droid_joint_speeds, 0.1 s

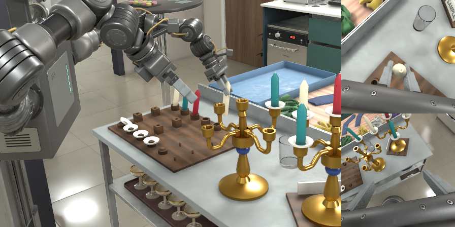R joints 145 55 -105 123 -69 17 145, 498 -277 525, 55 30 -78, 39 -92 -8, 110. L joints 100 59 -110 78 -49 9 -92, 654 479 229, 46 -20 -86, -43 -90 -2, 23. Torso joints 931. Camera 542 -1300 889, -6 92 -39, 100 4 -7

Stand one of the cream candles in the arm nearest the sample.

[0.00, 0.00, 0.00, -0.01, 0.00, 0.00, -0.01, 0.00, 0.14, -0.27, 0.20, 0.23, -0.19, -0.23, 0.44, 1.00, 0.000]
